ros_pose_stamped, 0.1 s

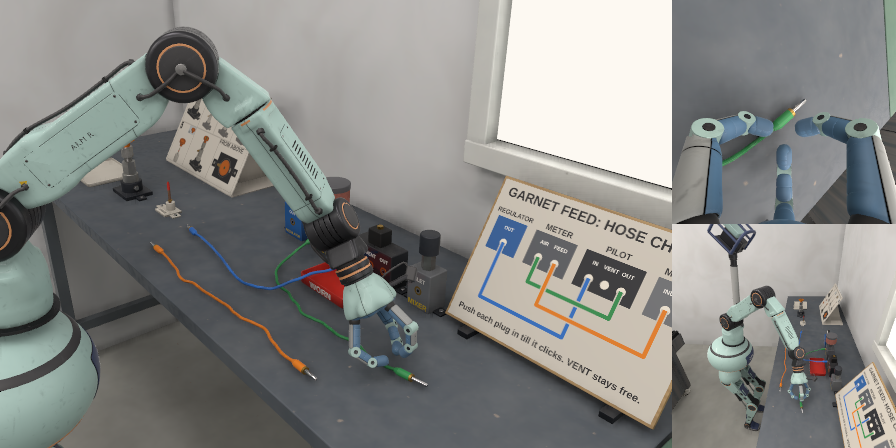R 490 -367 882, 16 -55 -82, -72 -64 28, 28, tips 0 -22 133, 19 11 133, -19 11 132. Base. Camera -89 -1036 1533, 51 75 -42, 83 -56 0
pose: {position: {x: 0.4902, y: -0.3674, z: 0.8821}, orientation: {x: 0.885, y: -0.356, z: 0.185, w: 0.235}}
gripper: {position: 0.0278}
thumb: {thumb_x: 0.0000, thumb_y: -0.0218, thumb_z: 0.1329}
index: {index_x: 0.0186, index_y: 0.0113, index_z: 0.1328}
middle: {middle_x: -0.0191, middle_y: 0.0112, middle_z: 0.1324}
base: {forward: 0.0000, left: 0.0000, turn_left: 0.000}

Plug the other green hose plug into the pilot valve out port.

pose: {position: {x: 0.4931, y: -0.3799, z: 0.8726}, orientation: {x: 0.882, y: -0.364, z: 0.183, w: 0.237}}
gripper: {position: 0.0276}
thumb: {thumb_x: 0.0000, thumb_y: -0.0217, thumb_z: 0.1329}
index: {index_x: 0.0184, index_y: 0.0112, index_z: 0.1326}
middle: {middle_x: -0.0198, middle_y: 0.0118, middle_z: 0.1324}
base: {forward: 0.0000, left: -0.0001, turn_left: 0.000}
